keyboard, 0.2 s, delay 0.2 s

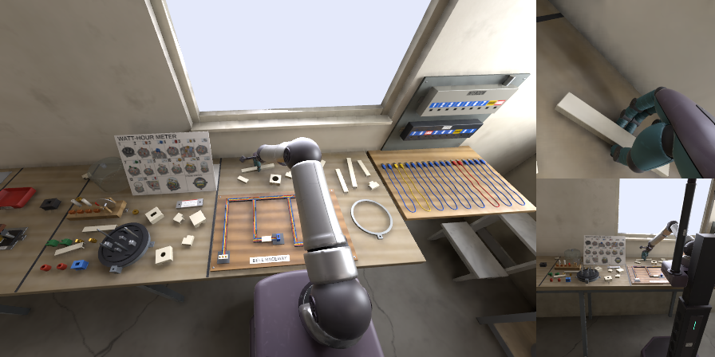R -56 807 740, 0 100 0, -27 0 96, 21, tips 15 28 125, 24 65 125, 6 64 126, -10 40 66, -21 39 59. Base. Head -4 51. Camera 1673, 0 77 63, 100 0 0

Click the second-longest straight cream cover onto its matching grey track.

> d2 r21 s5 e3 x18 thumb 2 15 -6 index -2 -6 -2 middle -1 -7 -3 ring 0 0 -2 little 0 0 -2
